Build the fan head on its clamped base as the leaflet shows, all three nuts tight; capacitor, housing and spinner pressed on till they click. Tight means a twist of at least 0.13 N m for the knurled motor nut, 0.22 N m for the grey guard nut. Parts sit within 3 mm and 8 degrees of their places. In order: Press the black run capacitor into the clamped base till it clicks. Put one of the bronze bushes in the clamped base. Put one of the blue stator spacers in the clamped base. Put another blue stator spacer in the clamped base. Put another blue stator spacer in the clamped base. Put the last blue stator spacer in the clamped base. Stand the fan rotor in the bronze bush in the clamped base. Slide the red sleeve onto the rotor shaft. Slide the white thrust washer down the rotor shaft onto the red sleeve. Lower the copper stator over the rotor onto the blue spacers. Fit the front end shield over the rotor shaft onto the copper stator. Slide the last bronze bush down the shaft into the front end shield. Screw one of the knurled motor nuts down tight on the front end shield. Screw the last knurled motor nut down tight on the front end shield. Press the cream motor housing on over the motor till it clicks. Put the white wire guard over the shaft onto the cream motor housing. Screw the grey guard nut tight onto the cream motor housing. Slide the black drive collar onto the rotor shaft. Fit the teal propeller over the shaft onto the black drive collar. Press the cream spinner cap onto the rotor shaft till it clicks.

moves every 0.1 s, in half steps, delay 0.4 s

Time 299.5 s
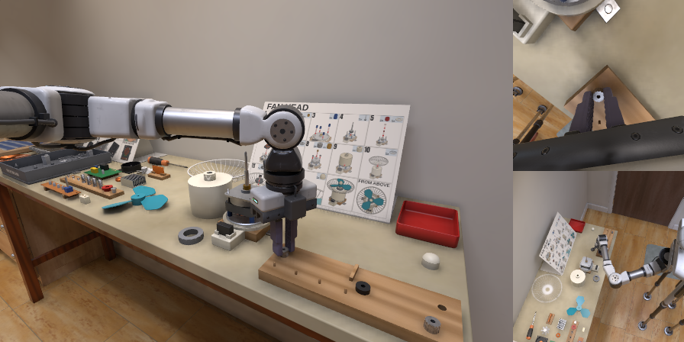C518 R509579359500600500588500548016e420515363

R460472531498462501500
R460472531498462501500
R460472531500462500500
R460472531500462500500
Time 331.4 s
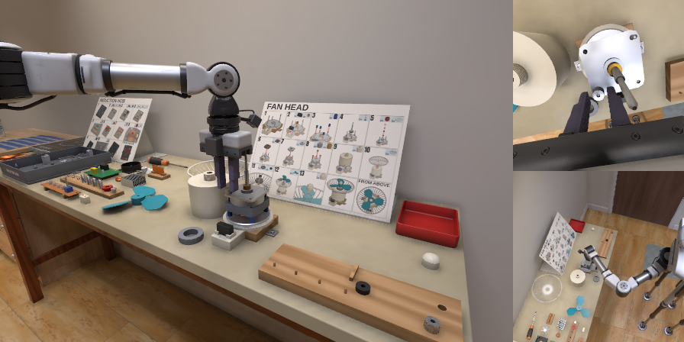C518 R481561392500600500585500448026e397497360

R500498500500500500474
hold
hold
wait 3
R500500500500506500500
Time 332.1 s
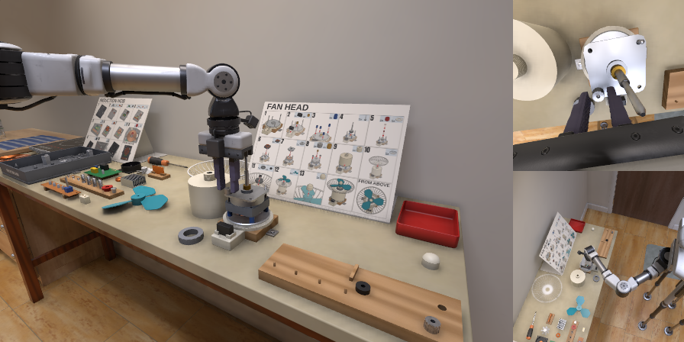C518 R481562392500600500588500452026e397498360

R500500500500538500500
R500500500500572500500e497508499
R500500500500588500500
R500500500500590500500
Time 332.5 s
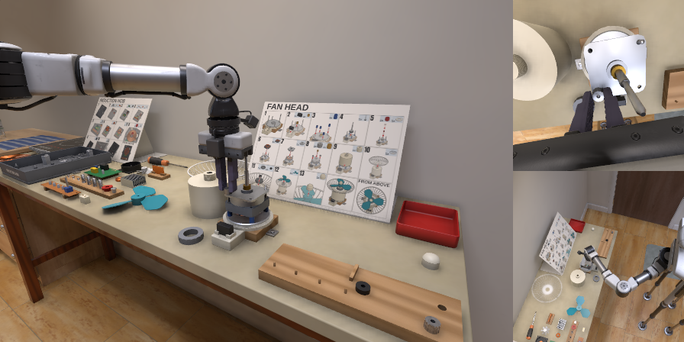C518 R481562392500600500588500452017e397498360

R500500500500590500500
R500500500500590500500
R500500500501592502500
R500500500501592502500
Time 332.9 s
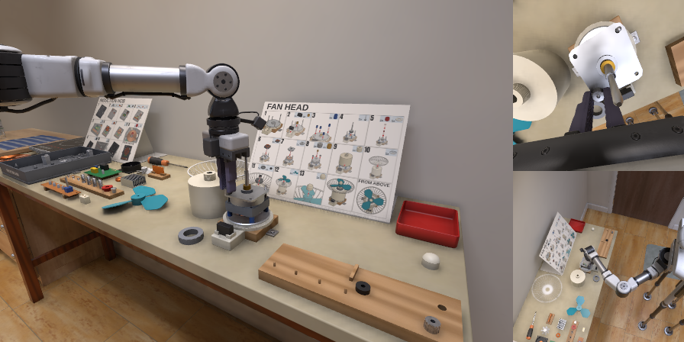C518 R481562392500600500560500420017e397499360

R500500500498592501500
R500500500498586501510
R502500499500556500500
hold
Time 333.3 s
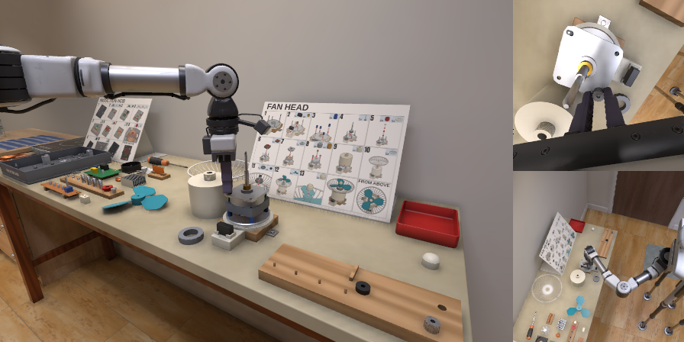C518 R481562392500600500497500400017e396499360

R500500500500506500500
R500500500500496500500
R500500500500464500500e497506499
R500500500500430500500
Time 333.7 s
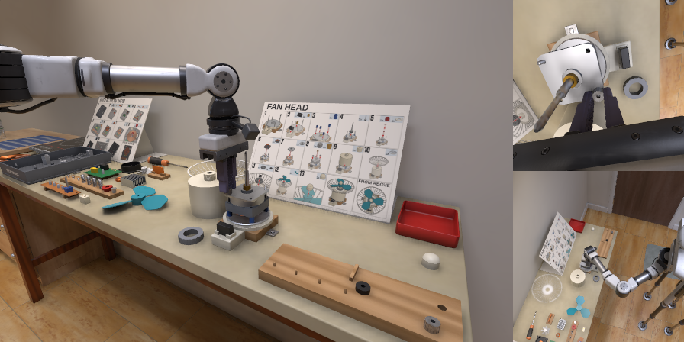C518 R481562392500600500445500416016e397499360

R500502500500412500500
R500502500500408500500
R500500500500410500500
R500498500500410500500
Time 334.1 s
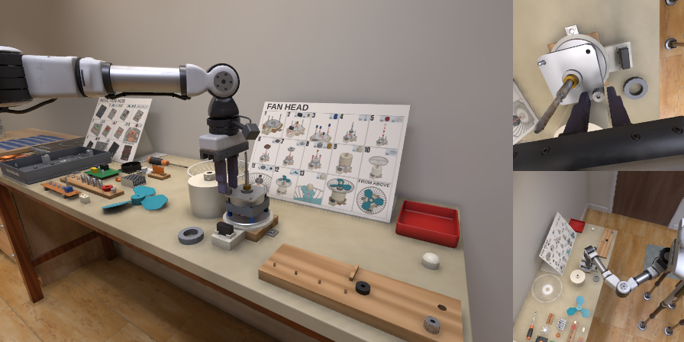C518 R481562392500600500452500412026e397499360

R500500500500410500500
R500500500502408499500
R500500500502408499500e495504498
R498500501499416498500
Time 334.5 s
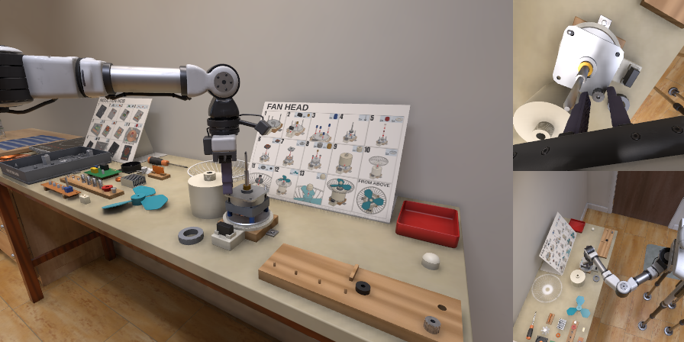C518 R481562392500600500516500401026e397499360

R500500500499448498500
R500500500500480500500
hold
R500500500500500500474
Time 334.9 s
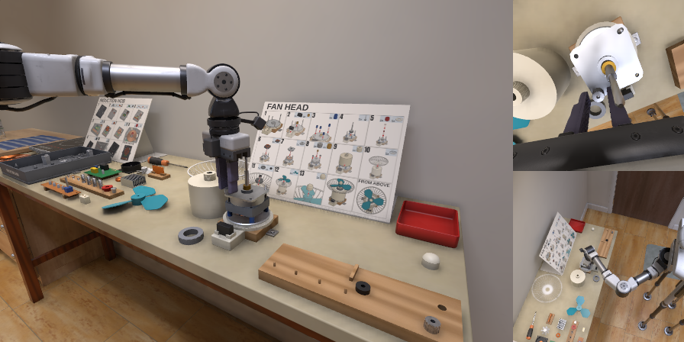C518 R481562392500600501574501433026e397498360

hold
hold
hold
hold
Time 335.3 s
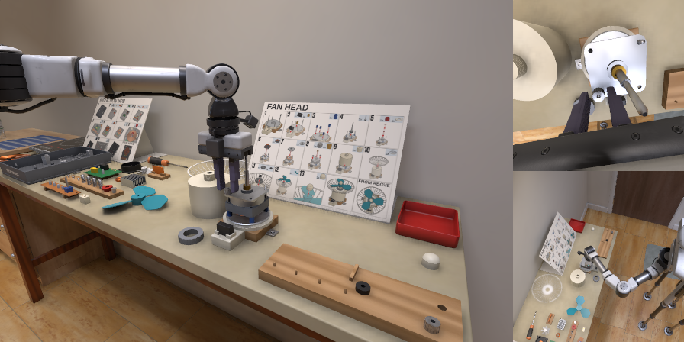C518 R481562392500600500588500452026e397499360

hold
R500500500500544500500
R500500500501588502500
R500500500501606502500
R500500500500606500500
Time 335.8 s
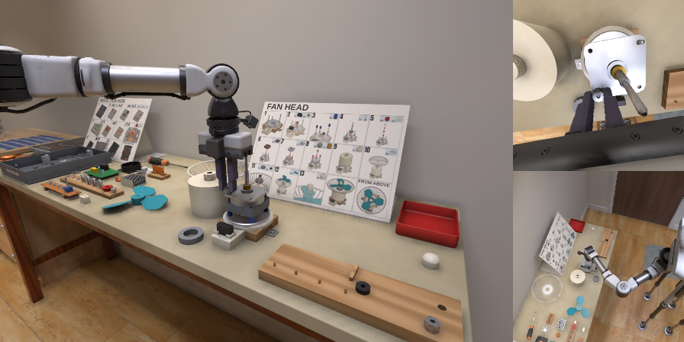C518 R481562392500600500588500452016e397499360

R500500500500606500500
R500500500500606500500
R500500500501608502500
R500500500501602502500
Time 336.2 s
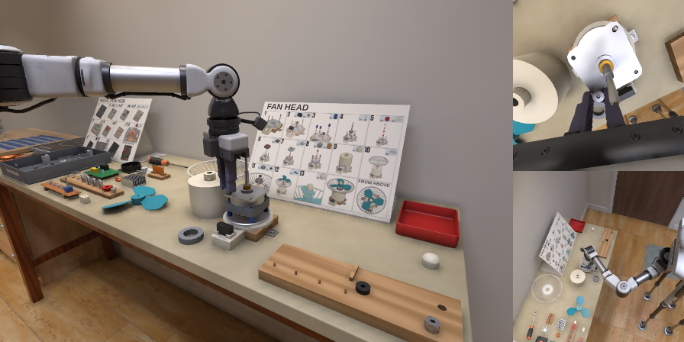C518 R481562392500600500555500416017e397499360

R500500500500564500500
R500500500498524501500
hold
hold
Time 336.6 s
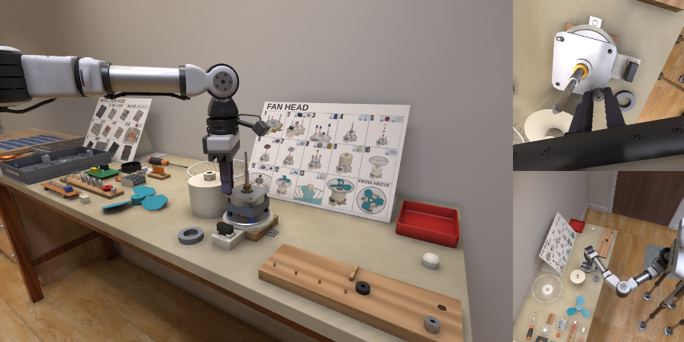C518 R481562392500600500481500402017e396499360

R500500500500518500500e497506499
R500500500500532500500
R500500500500526500500
R500500500500512500500
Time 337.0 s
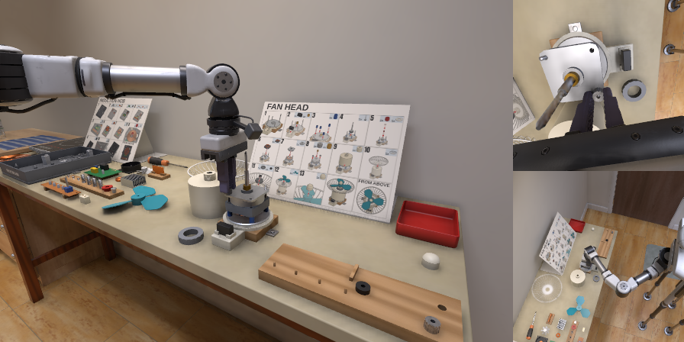C518 R481562392500600500454500411016e397499360

hold
hold
R500500500500504500510
hold
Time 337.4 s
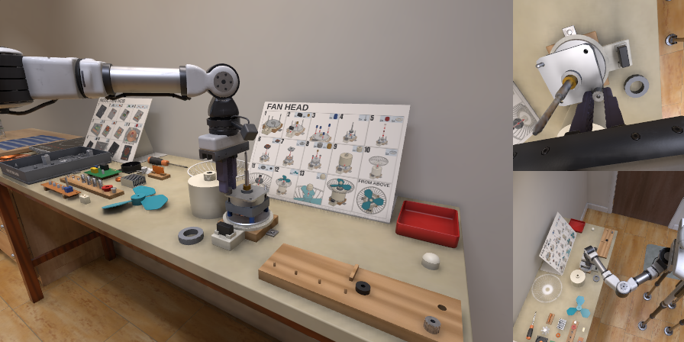C518 R481562392500600500442500419016e397499360

hold
hold
hold
hold
R501492497
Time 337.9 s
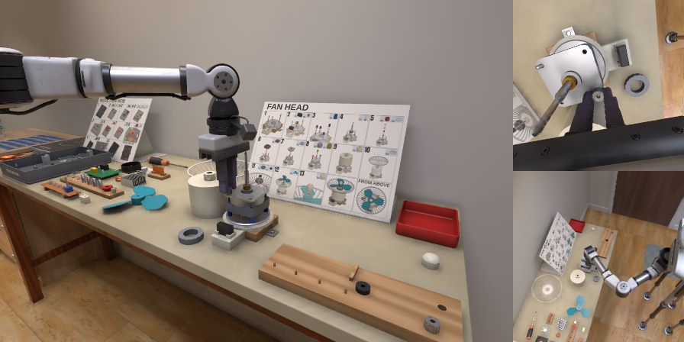C518 R481562392500600500441500419016e397499360

R503476496
R512472489500490500500
R528486473500476500500
R541500459500466500500
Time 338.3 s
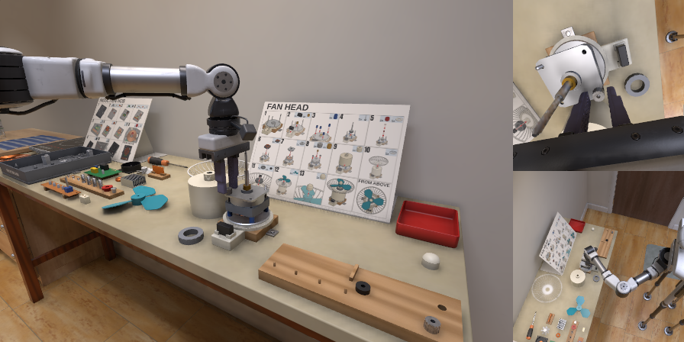C518 R481562392500600500440500420026e397499360

R544508452500464500500
R546508451500462500500
R546510451500462500500
R546510451499462498500
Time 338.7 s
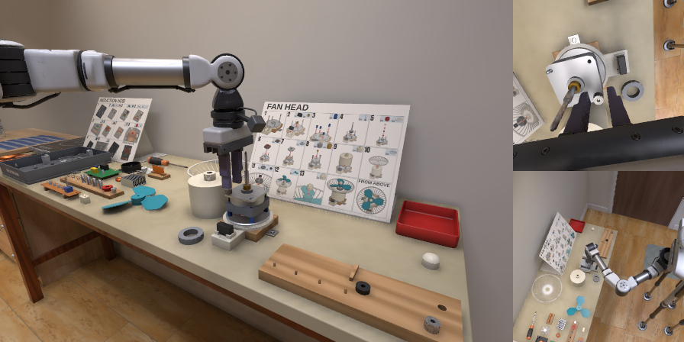C518 R485558388500600500449500414026e398497361

R546510451499462498500
R547510453500462500500
R549510452500462500500e542512506
R546510451500462500500
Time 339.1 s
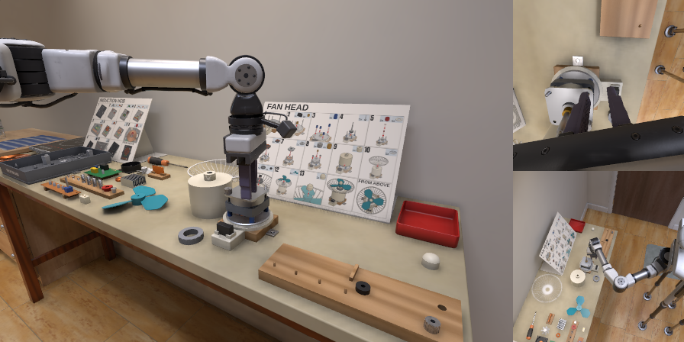C518 R494560378499600500475500403026e405497362

R546508451499462498500
R546510451499462498500
R547510453500462500500
R546510451500464500500
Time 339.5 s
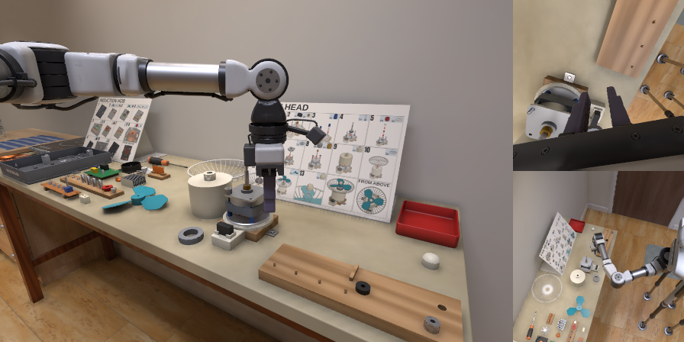C518 R505562368500600500504500400026e414498364

R546508451500464500500
R546508451500462500500
R547510453500462500500
R547510453499462498500
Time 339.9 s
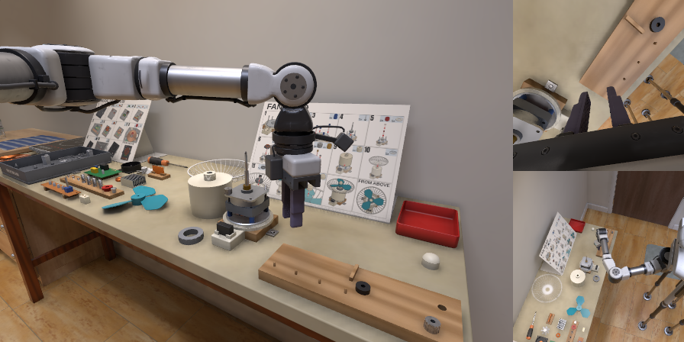C518 R514564357500600500531500405026e424499364

R546510451499462498500
R544510452500462500500
R546510451500462500500
R547510453500462500500
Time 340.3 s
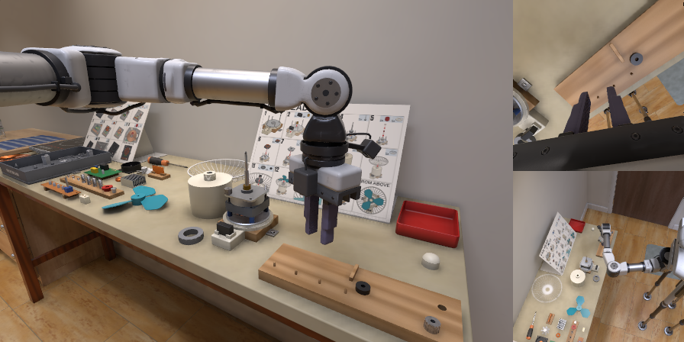C518 R524566347499600500556500417026e435500363

R546510451502462499500
R546508451502462499500
R546508451499464498500
R544510455499464498500
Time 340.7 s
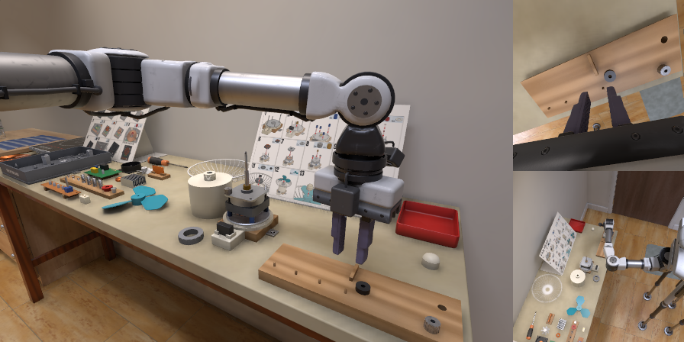C518 R534568337500600500577500436026e446502361

R541510459500462500500
R538510462500462500500
R534512467500466500500
R527516475500474500500
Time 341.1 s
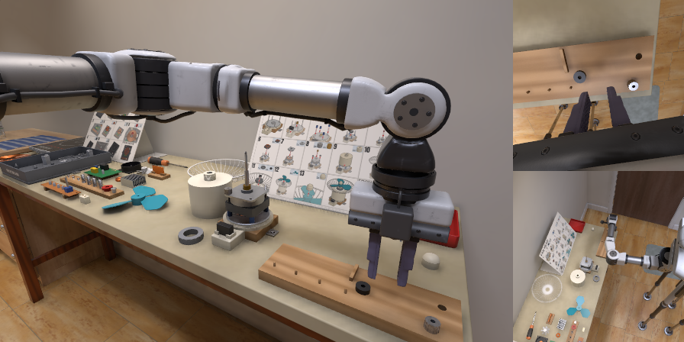C518 R544570327500600500592500460026e458503357

R523520485
R517518493
hold
hold
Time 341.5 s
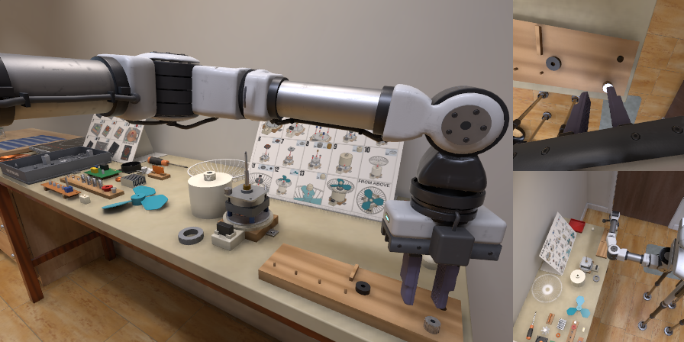C518 R552572319499600500599501485026e468504352

hold
hold
R500508500
R500516500
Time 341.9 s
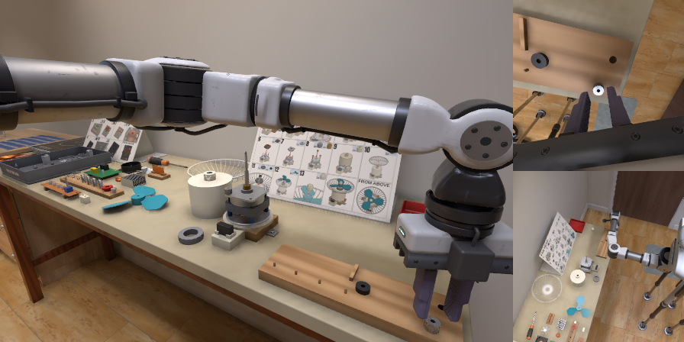C518 R555575318499600500599501488026e472506349

R501520502
R501518502
R500512500
hold
hold
